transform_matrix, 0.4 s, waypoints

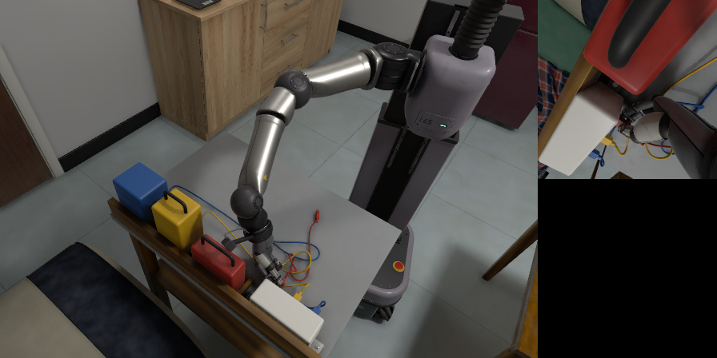R 615 -234 44, 44 83 -34, -22 -27 -94, 2, tips 11 40 103, 22 55 107, 6 56 108, -8 34 56. Base. Camera 992 -169 788, -65 -20 -73, -36 93 7
matrix: 0.869 -0.220 0.443 0.615 -0.491 -0.272 0.828 -0.234 -0.062 -0.937 -0.344 0.044; gripper: 0.002; thumb: 0.011 0.040 0.103; index: 0.022 0.055 0.107; middle: 0.006 0.056 0.108; ring: -0.008 0.034 0.056
base: 0.000 0.000 0.000

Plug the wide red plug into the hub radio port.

matrix: 0.870 -0.216 0.444 0.616 -0.490 -0.270 0.828 -0.234 -0.059 -0.938 -0.341 0.045; gripper: 0.030; thumb: 0.011 0.023 0.104; index: 0.023 0.065 0.107; middle: 0.007 0.067 0.108
